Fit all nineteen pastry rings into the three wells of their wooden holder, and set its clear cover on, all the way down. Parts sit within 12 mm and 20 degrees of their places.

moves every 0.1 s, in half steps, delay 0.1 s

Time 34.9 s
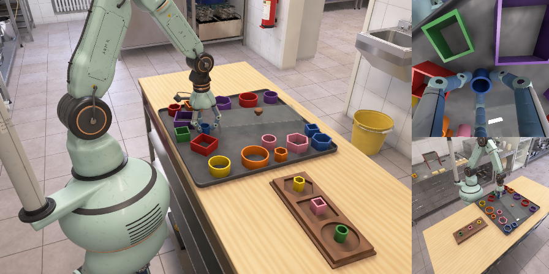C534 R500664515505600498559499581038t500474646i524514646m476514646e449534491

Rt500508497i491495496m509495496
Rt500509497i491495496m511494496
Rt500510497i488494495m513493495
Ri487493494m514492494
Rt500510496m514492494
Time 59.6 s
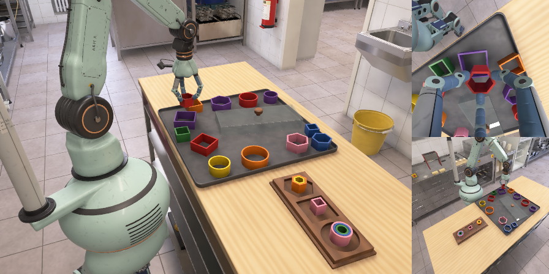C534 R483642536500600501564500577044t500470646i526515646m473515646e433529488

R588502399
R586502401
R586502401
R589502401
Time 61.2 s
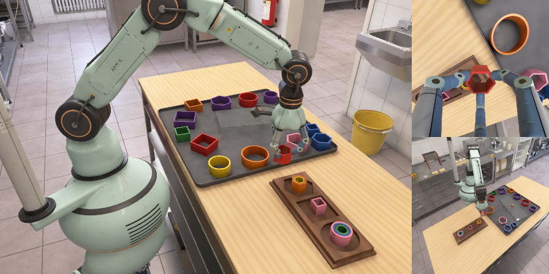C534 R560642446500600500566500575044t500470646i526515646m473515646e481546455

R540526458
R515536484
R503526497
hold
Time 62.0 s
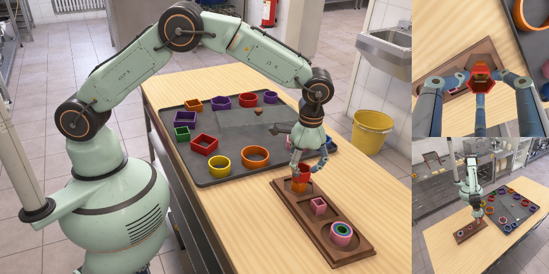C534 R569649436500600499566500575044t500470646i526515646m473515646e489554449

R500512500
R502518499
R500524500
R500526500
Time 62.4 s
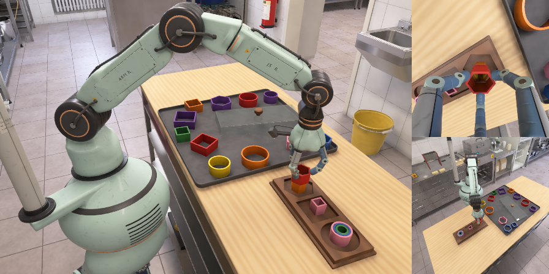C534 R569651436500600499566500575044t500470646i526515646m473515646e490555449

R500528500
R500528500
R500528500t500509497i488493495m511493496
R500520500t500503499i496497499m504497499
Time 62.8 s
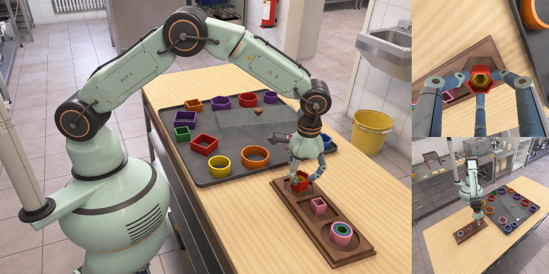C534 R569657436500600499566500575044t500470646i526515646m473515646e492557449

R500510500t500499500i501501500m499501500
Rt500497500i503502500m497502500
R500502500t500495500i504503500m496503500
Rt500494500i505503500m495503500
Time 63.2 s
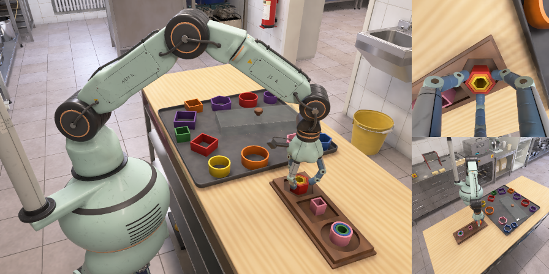C534 R569660436500600499566500575049t500468646i528516646m471516646e493558449

Rt500496500m497502500
R500496500t500494500i505503500m495503500
R500478500i504503500
R504462507500498500500
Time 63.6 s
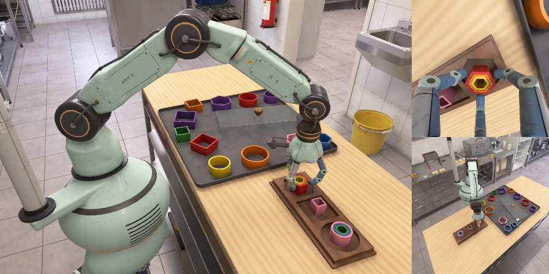C534 R569660436500600499566500575061t500462646i533519647m467519646e493558449

R520460536499490498500i502501500
R537470565497482497500
R552484592496474493500
R558496608494466490500
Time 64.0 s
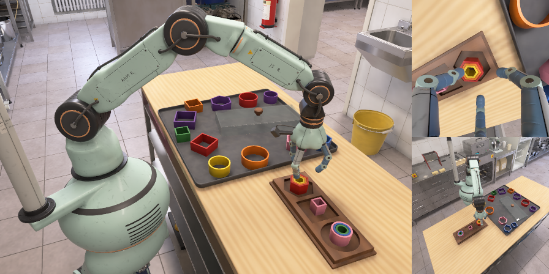C534 R573652443502600498560500580067t500458646i536521646m464521646e492558453

R559502613494462490500
R562502613492460488500
R563502612491460489500
R562502613491462489500
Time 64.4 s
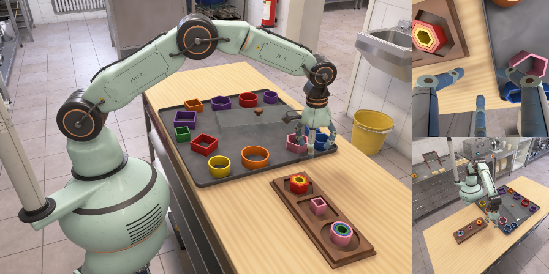C534 R586651467510599495536501593067t500458646i536521646m464521646e497566466

R556506602492468491500
R547510586494476492500
R536516561498484494500
R522520539500490497500
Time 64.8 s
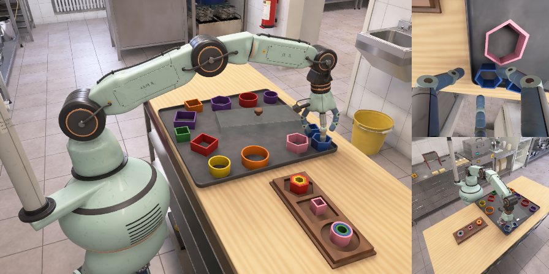C534 R599652489517598491513507599067t500458646i536521646m464521646e504584476

R513514518
hold
hold
hold
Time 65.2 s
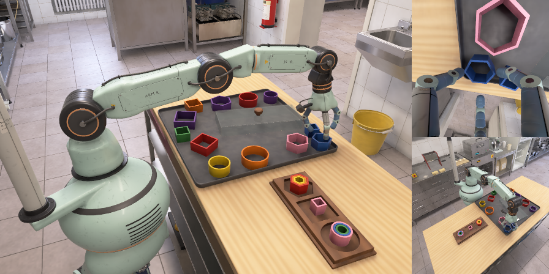C534 R602655494519598492509507599067t500458646i536521646m464521646e506596478

R498500494501500502500
R498500488502500506500
R498504488502500506500
R498514491503500503500
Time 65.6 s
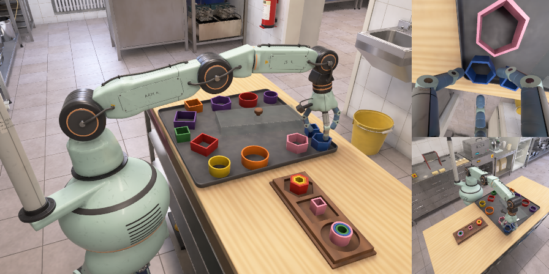C534 R602655493517598493509506599067t500458646i536521646m464521646e507598477

R497524497501500502500
R499532498500500503500t500504500i496498500m504498500
R501530502
R501522502t500504500i496498500m504498500
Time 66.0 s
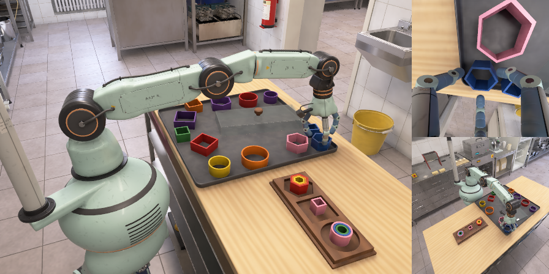C534 R601660492515599494508505600066t500459646i536521647m465521646e508601476

R500510500t500504500i496497500m504498500
Rt500504500i496497500m504498500
Rt500501500i498499500m502498500
Rt500506499i491495498m508495498
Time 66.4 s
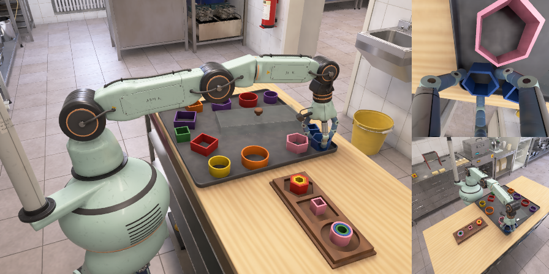C534 R601663492514599494508505600057t500464646i532518647m468519647e508603476

R500496500t500511497i485491495m514491495
R500482500t500513496i483490494m517490494
R500462500
R496442495500498497500i484491494m516491495
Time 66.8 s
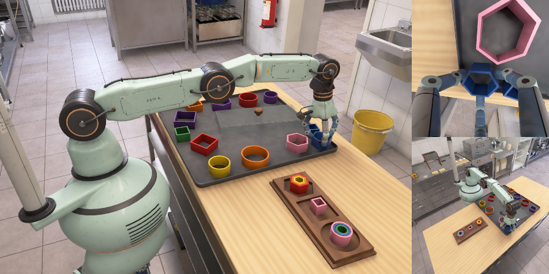C534 R601660492514599494508505600055t500464646i531518646m469518646e508602476

R492430488502496499500
R483444470500494500500
R474474451500492503500
R468484443500490503500
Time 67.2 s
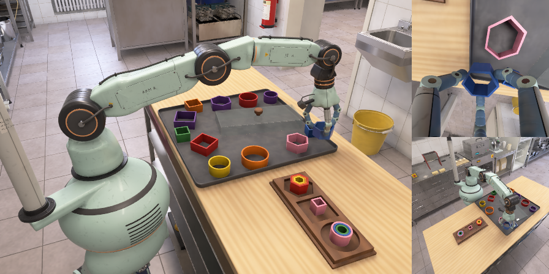C534 R599648488515599494505505600055t500465646i531518646m469518646e505588475

R459488430500486503500
R448494411498480501500
R442498397498476501500
R440498396500476503500
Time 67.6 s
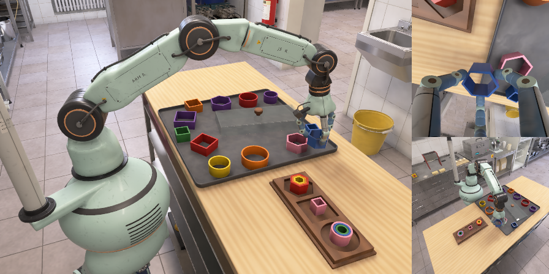C534 R589646470515599496492505600055t500465646i531518646m469518646e497567468

R442500397500476503500
R441500400500478503500
R446502409500482503500
R454506421498486501500
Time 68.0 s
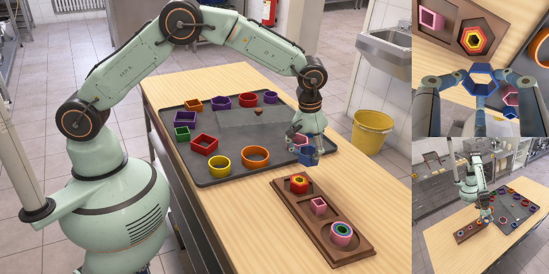C534 R576646448514599499475505597055t500465646i530518646m469518646e488553457

R467514439498490501500
R477518457498494501500
R486514478498496501500
R495506491
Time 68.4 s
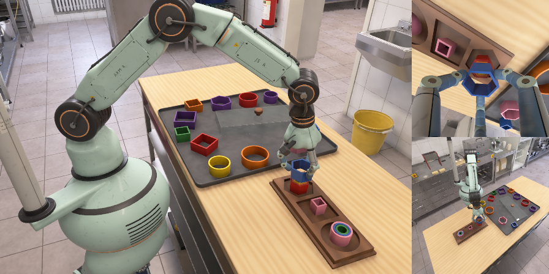C534 R569650436514599500468505595055t500465646i530518646m469518646e485549450

hold
hold
hold
R498506501500502500500
R498512501499502498500
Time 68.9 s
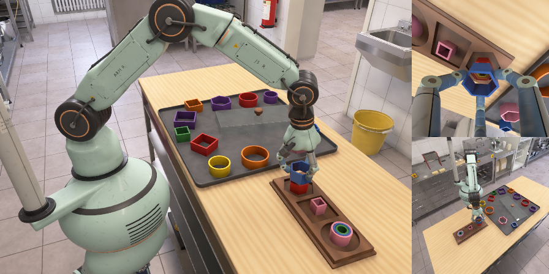C534 R569650436514599499468505594055t500465646i530518646m469518646e485549450

R500520500
R500524500
R500526500
R500526500
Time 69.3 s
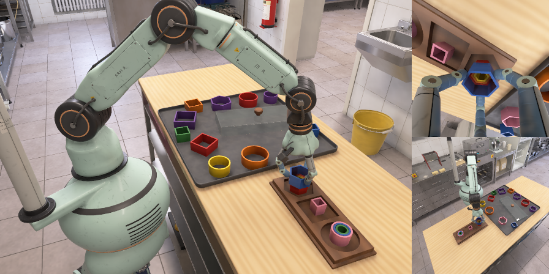C534 R569655436514599499468506595055t500465646i530518646m469518646e486550450

R500528500502498499500
R500528500t500509497i488493496m512493496
R500520500500500500500t500503499i496498499m504498499
R498510501t500499500i501501500m499501500
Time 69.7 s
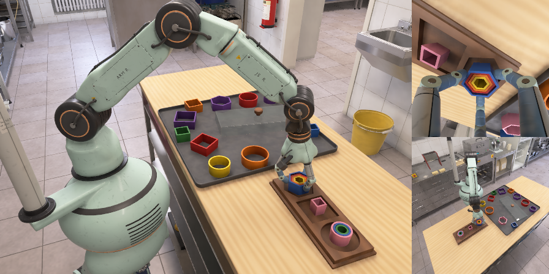C534 R569661436515599499467505594055t500464646i531518646m469518646e488552450

Rt500497500i503502500m497502500
Rt500495500i504502500m496502500
Rm497502500
Ri503502500
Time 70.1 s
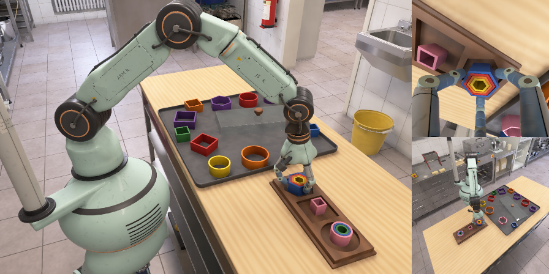C534 R569661436514599499468505594063t500460646i534520646m466520646e488553450

R502498499m498501500
R502482499
R501464502t500504500i496498500m504498500
R506450519
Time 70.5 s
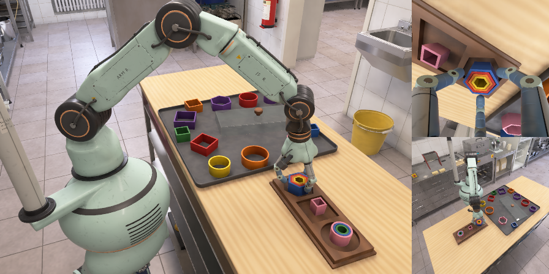C534 R569659436514599499468505594067t500459646i536521646m464521646e488552450

R517450541
R530468572499498498500i498498500
R539490598t500506499i492495498m507496498
R543500613499498498500t500502500i497498499m502498500
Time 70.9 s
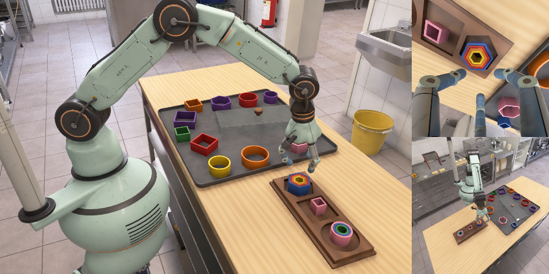C534 R573650448515599499467506594058t500462646i532518646m468519646e486550454

R545502614499498496500t500506499i491495498m508495498
R543500613t500498501i503502501m497501501
R542500611500498497500t500498501
R542502611499498496500m495503502
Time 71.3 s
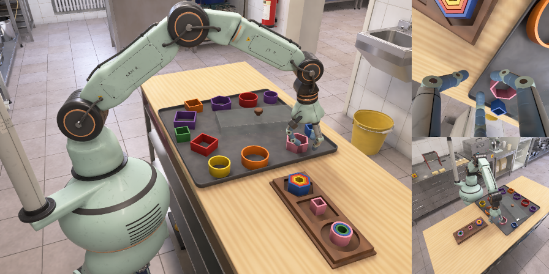C534 R583650473517599498466508594049t500466646i527516646m472516645e491558467

R543502613
R543502613500498497500
R544502610500498497500
R539504595500498497500
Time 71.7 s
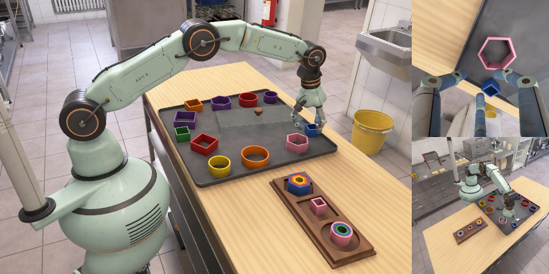C534 R593650497519598497465510593055t500464647i531518646m469518647e497571478

R532508578
R520520548500500497500
R510530521
R504522505
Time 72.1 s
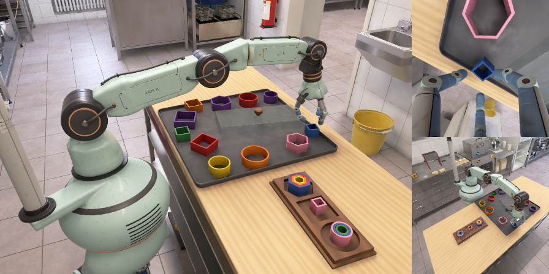C534 R598653511520598496465511593056t500464647i531518646m469518647e504595485

R502508499502498499500
hold
hold
R500506500500502500500
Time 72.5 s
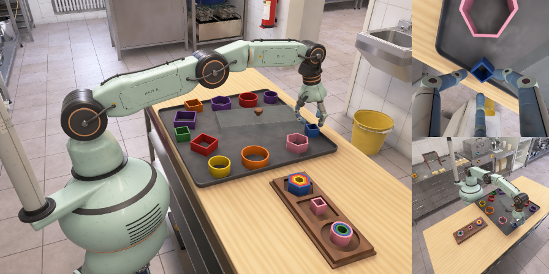C534 R599655512520598497464510593056t500464647i531518646m469518647e504595485

R500514500
R500528500
R500536500t500505500i496498500m505497500
R500534500
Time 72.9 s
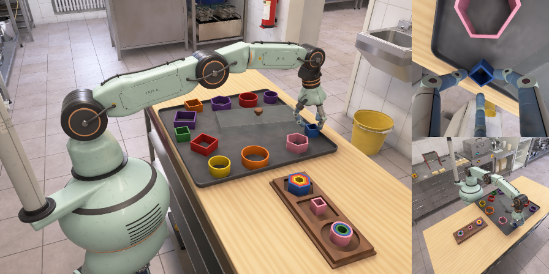C534 R599659512520598497465510593055t500464647i531518646m469518647e504596486

R500524500t500505500i496498500m505497500
R500512500t500505500i496498500m505497500
Rt500501500i496498500m501500500
Rt500503499i497498499m505498498
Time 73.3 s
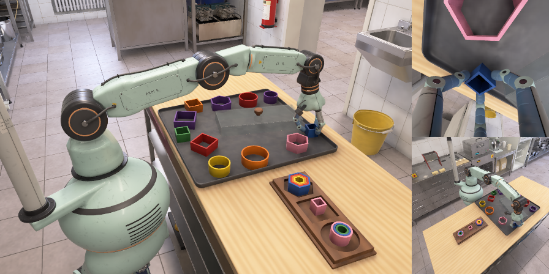C534 R599663512520598497465510593045t500470647i527516647m473515647e504597486

R500502500t500506497i493496497m509495496
Rt500509497i489494496m513493495
hold
R500496500
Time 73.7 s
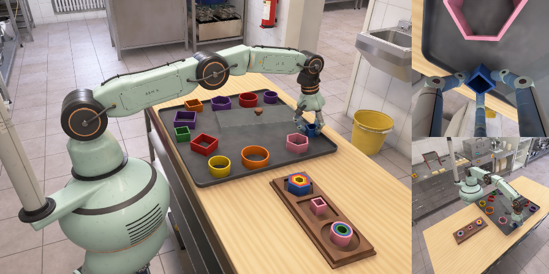C534 R599664512520598497465510593043t500471646i526515646m474515646e504597486

R500480500
R502460499m511493496
R498438488
R495426473
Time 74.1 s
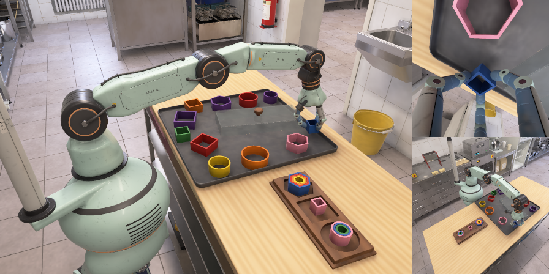C534 R599658511521598497465510593043t500471646i526515646m474515646e504596486

R487444438500496500500
R479476405501494502500
R475492384501494502500
R475496377498494501500
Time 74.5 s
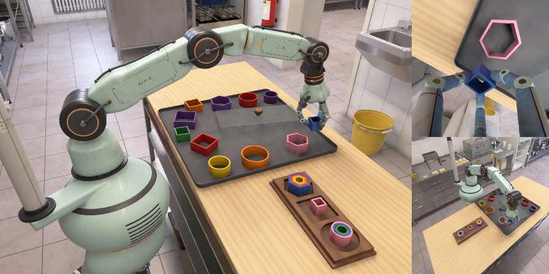C534 R595648496520598498462510592043t500471646i526515646m474515646e500578480

R473498379498494501500
R473498379498492501500
R473498379498492501500
R475500377500492503500
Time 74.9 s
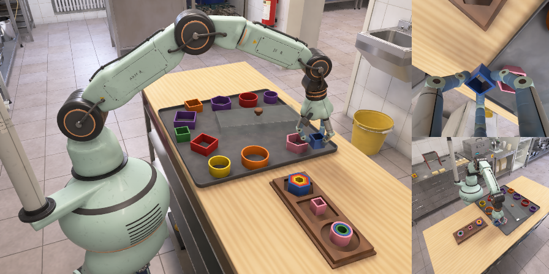C534 R589648469520598499457510590043t500471646i526515646m474515646e495563467

R475500377500492503500
R476500379498492501500
R473500379498492501500
R474498380498494501500
